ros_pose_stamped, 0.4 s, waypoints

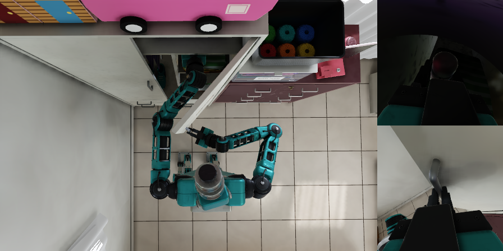R 308 85 1059, 32 72 -61, 91 -40 0, 12. L 696 85 1323, 90 10 -42, 11 -99 0, 48. Camera 303 100 2290, 3 0 -100, -1 -100 0
right_pose: {position: {x: 0.3084, y: 0.0850, z: 1.0593}, orientation: {x: -0.753, y: -0.490, z: -0.368, w: 0.240}}
right_gripper: {position: 0.0118}
left_pose: {position: {x: 0.6957, y: 0.0845, z: 1.3228}, orientation: {x: -0.840, y: -0.045, z: -0.539, w: 0.032}}
left_gripper: {position: 0.0477}

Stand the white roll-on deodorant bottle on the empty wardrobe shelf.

right_pose: {position: {x: 0.3070, y: 0.0867, z: 1.0593}, orientation: {x: -0.752, y: -0.492, z: -0.367, w: 0.241}}
right_gripper: {position: 0.0004}
left_pose: {position: {x: 0.6952, y: 0.0851, z: 1.3222}, orientation: {x: -0.840, y: -0.045, z: -0.539, w: 0.031}}
left_gripper: {position: 0.0394}
